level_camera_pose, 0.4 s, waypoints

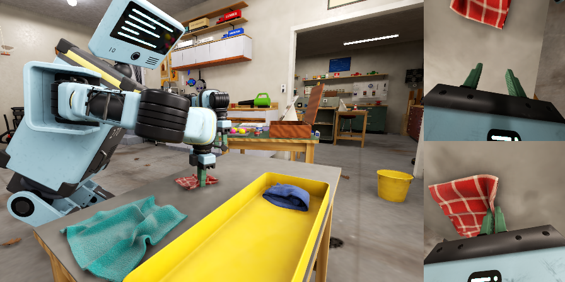R -45 288 711, -6 100 6, 51 8 -85, 5. L 33 190 884, 1 100 0, -52 1 85, 51. Base. Camera 302, 0 18 98, 100 2 0
R489572428494600506551508415005 L508548471501600500448501585051 B500500500

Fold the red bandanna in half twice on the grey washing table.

R489572428494600506551508415002
